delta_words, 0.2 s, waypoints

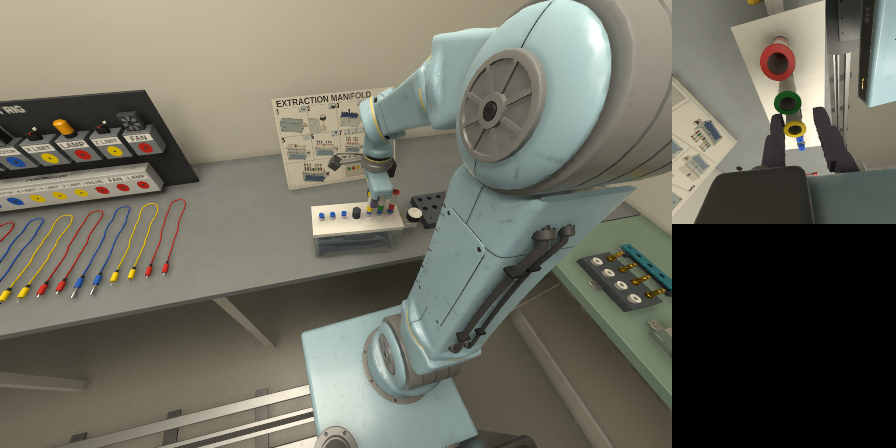R 88 413 423, 0 100 0, 12 0 -99, 29. Base. Head -15 52. Camera 607, 0 79 62, 100 0 0

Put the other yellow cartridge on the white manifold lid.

R right 8 up 56 away 6 tipaway 0 B500500500
